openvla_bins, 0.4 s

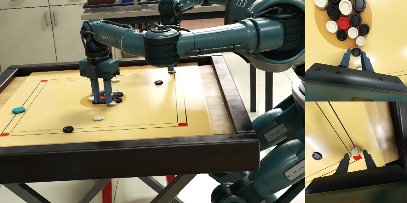R 72 -129 1826, 7 94 34, 28 -34 90, 42. L -149 -8 1521, 8 94 34, 88 10 -47, 30. Base. Camera 527, -7 -94 -34

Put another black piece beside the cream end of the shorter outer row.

128 128 128 128 128 128 98 115 130 136 128 135 130 68 128 128 128
